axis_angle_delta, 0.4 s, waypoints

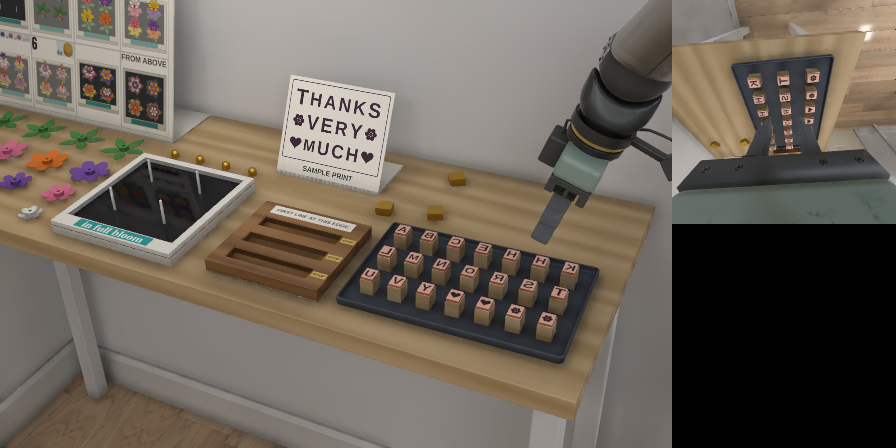R 404 -403 123, 33 1 -94, -2 100 0, 35. Base. Camera 202 484 705, 40 -73 -55, -89 -46 -4

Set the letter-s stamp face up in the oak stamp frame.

position: 1.3 0.0 -1.6; rotation: 0.10 -0.99 0.00 0.5
